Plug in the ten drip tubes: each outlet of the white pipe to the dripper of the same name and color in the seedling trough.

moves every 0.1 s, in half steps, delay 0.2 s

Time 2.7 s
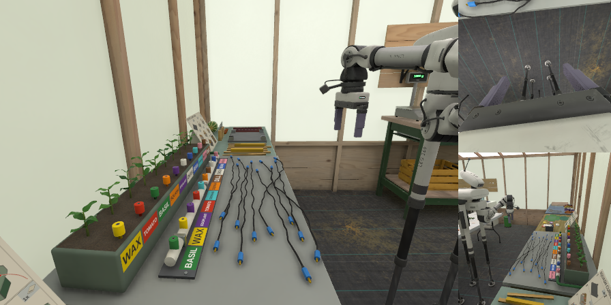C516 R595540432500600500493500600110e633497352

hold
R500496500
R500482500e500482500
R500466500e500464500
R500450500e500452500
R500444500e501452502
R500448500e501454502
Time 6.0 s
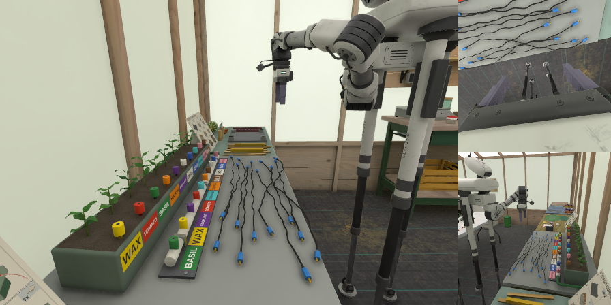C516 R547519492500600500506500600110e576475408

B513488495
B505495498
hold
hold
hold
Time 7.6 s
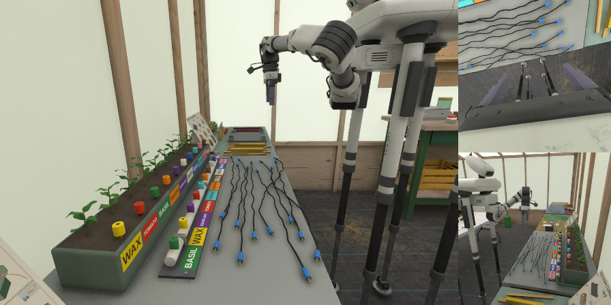C516 R543520503504600506504494600110e569475415

R511510552533474475500e509506490
R506504557537470473500e509508490
R500498562540464470500e509510490
R490492566541456468500e511510489
R477486564544450462500e512512487
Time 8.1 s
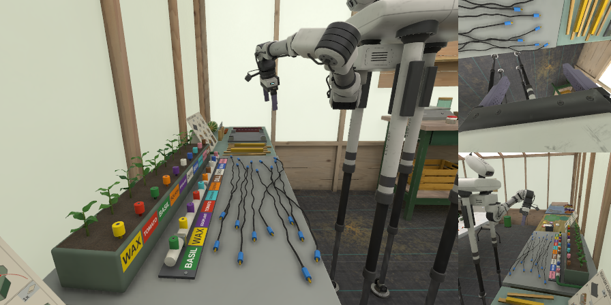C516 R545522517520591537478467592110e571477413

R460478560545444460500e512512487
R440474552546436457500e515512484
R418474539546428457500e517514483
R397478521545422455500e518514485
R376486499544418452500e518514485
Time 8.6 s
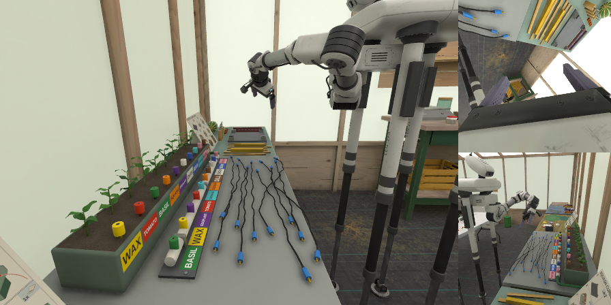C516 R537518531520564574432454558110e573479411

R357500472541412450500e518514485
R346518442537406450500e518516485
R344538409535402451500e522514483
R351560376532400449500
R365586345528396449500
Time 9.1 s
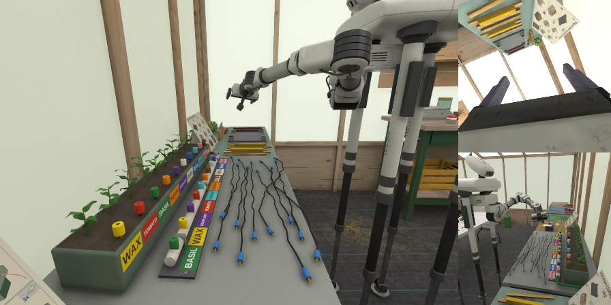C516 R505517528475533591404484479110e577482407

R389608322522396449500
R420624302518396451500e523510487
R451630294512398453500e517514489
R480624303507402457500e510512492
R498608322503408463500e496506500
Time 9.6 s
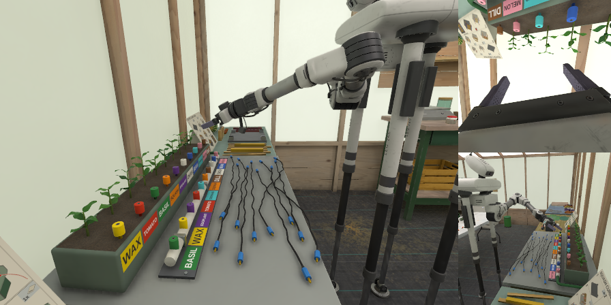C516 R474539487422538550460530414110e583485403

R512588344498416467500e483504506
R522572364493424470500
R530556380490430474500
R538544396490434478500
R546536410488440479500
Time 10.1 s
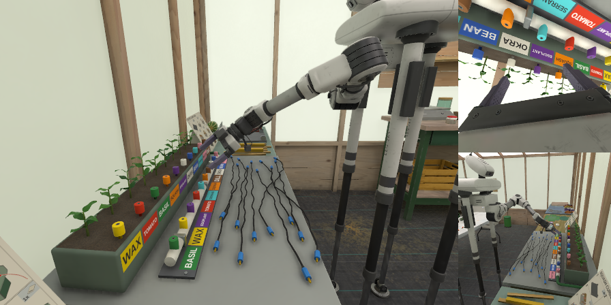C516 R474565444424564488542534416110e582488403

R552528423488446479500e476506509
R552520434487452481500
R551514447487458483500
R548508457488464485500
R542504465489470487500
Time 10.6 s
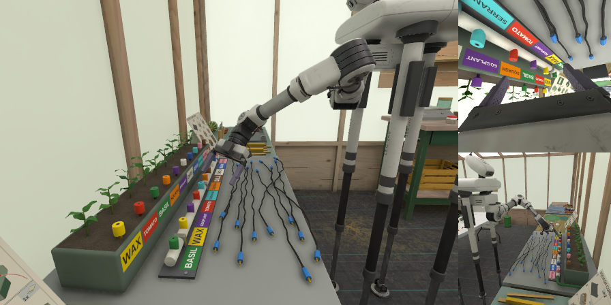C516 R486575421454572449583515446110e576488405

R535502474491476488500
R527500481493482492500
R520500486494486496500
R512498491497492497500
hold
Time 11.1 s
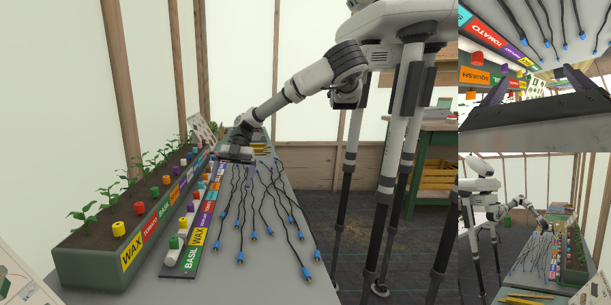C516 R497576412477571433595501469110e573488407

R500500500
hold
hold
R491516499500500500460
R482534496
R470558494
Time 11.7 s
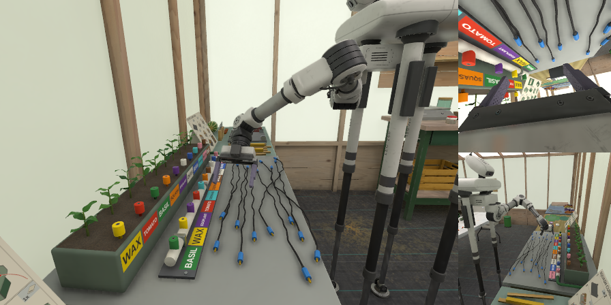C516 R498576412480571432596500471110e572489407

R463570492
R467570493
R476558494501498502500
R489542498501498502468
R494526500
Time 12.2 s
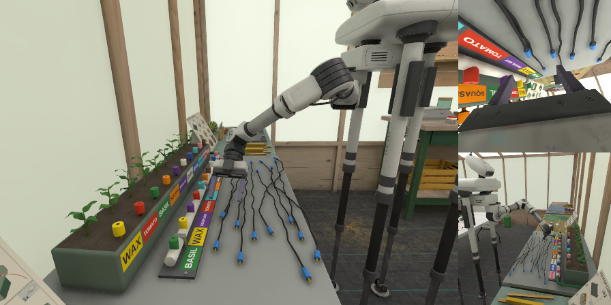C516 R491590410480571432596500472078e565500409

R498512501
hold
hold
hold
hold
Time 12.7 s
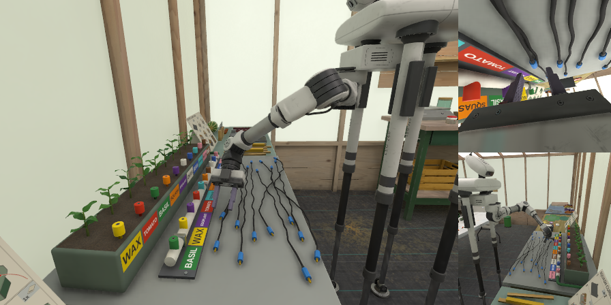C516 R489596410480571432596501472046e563505409

R499506498500500500475
R500512496502498499500
R500512496
R499508498
R500510500
R498512501
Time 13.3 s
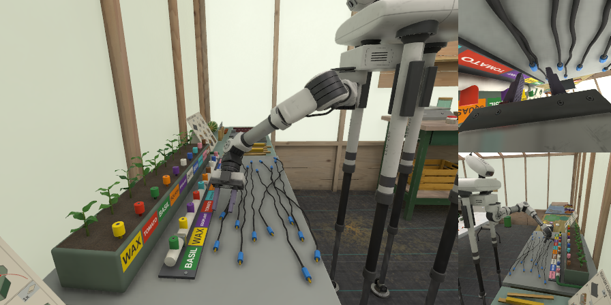C516 R489598409481572433596501473038e563506409

R494510502
R489504504
R487502505
R485500506
Re490496508
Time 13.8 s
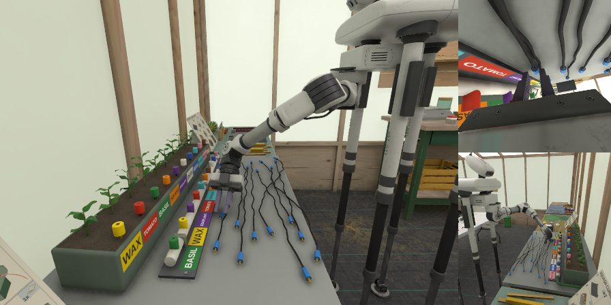C516 R488600409481571433596501473021e562508410

R496502500
hold
hold
hold
R503504501
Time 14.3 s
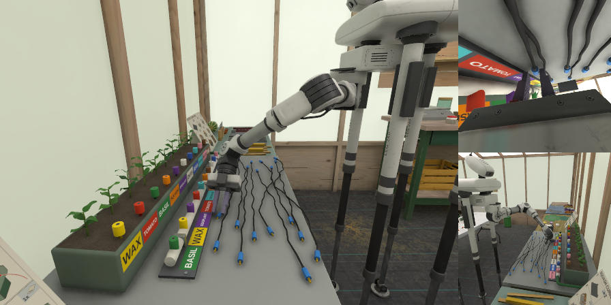C516 R486600410481572433596501473021e560508411

R501506502
R500510500
R500510500
R500510500
hold
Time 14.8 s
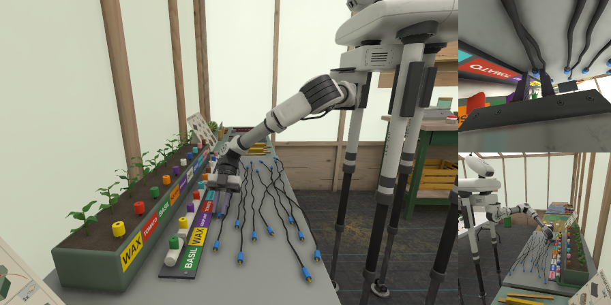C516 R486601410481571432596501473021e560509411

R500510500501500502479
hold
hold
hold
hold
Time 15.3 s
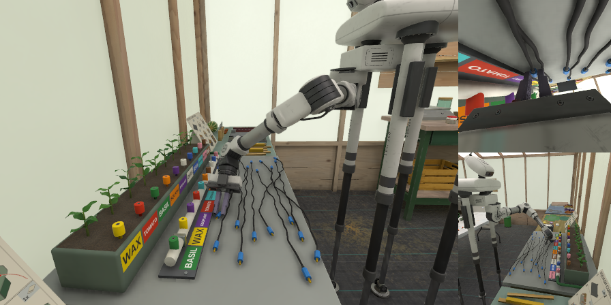C516 R487601410481571432597501474014e560509411

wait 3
R494510502503502501500
hold
hold
R496510501
hold
R496502501504500500500
R496488501510496498500
R497472503516490498500
